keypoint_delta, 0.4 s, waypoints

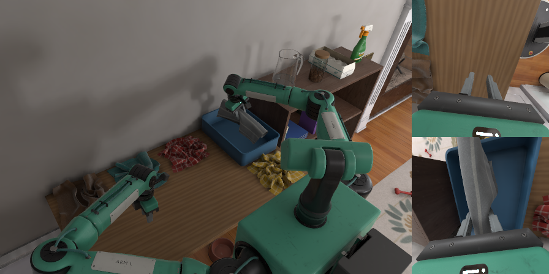R 204 981 1287, 27 93 23, -69 36 -63, 36. L -173 1027 725, 0 100 0, 56 0 -83, 30. Base. Camera 1158, 3 66 75, 100 -4 0

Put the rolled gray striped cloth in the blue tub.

R520536542525478512532489530 L500500500 B500500500
